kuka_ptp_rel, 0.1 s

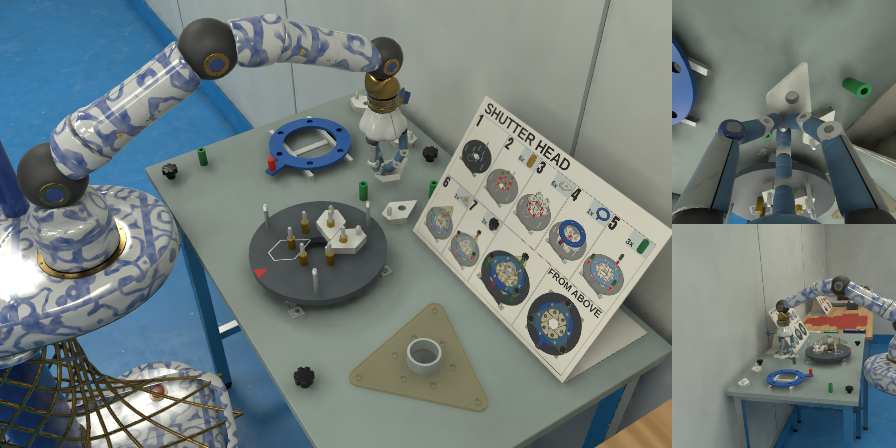R joints -2 54 6 61 -6 65 85, 663 52 71, 1 0 -100, 22 -98 0, 5, tips 0 -12 146, 9 5 147, -8 5 146. Torso joints 533. Base. Camera 278 -1025 994, 18 70 -69, 96 -29 -4

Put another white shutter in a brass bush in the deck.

PTP_REL {A1 1.12, A2 -4.70, A3 -0.16, A4 6.51, A5 0.41, A6 -1.95, A7 -0.25}
GRIP(0.0)
